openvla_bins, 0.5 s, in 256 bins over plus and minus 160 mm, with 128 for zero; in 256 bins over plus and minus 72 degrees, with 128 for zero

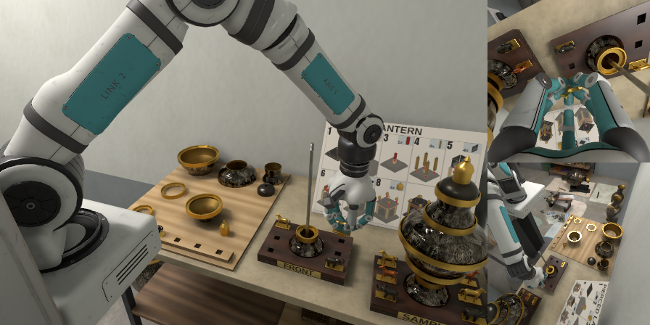R 244 148 780, 4 87 49, 13 -49 86, 10, tips 0 -13 145, 14 -6 145, 7 12 145, -7 10 145, -12 -4 145. Base. Camera 641, -5 -88 -48

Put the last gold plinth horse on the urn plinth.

131 164 149 128 128 128 13 128 128 128 128 128 128 128 128 128 128 128 128 128 128 128 128 128 128
